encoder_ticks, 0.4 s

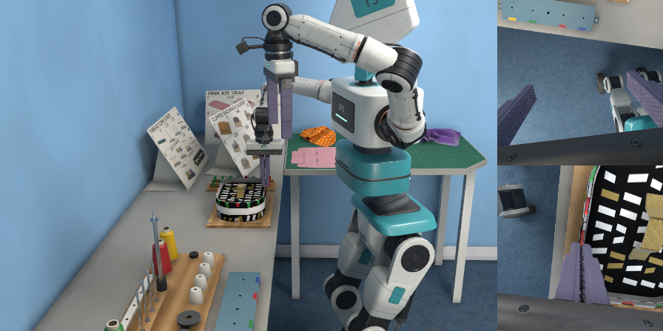R joints 100 54 -110 125 88 -77 -3, 362 -213 96, 0 0 -100, 96 -28 0, 3. L joints 150 43 -124 75 -53 112 -153, 430 329 463, 0 0 -100, 0 -100 0, 128. Torso joints 373. Base. Camera 705 1496 790, -15 -93 -34, -98 18 -4
3186,2662,791,3474,3046,1176,2009,3,3757,2534,641,2904,1448,3319,306,128,373,0,0,2048

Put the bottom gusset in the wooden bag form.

3186,2662,791,3474,3045,1176,2009,16,3757,2534,641,2904,1448,3318,306,128,373,0,0,2048
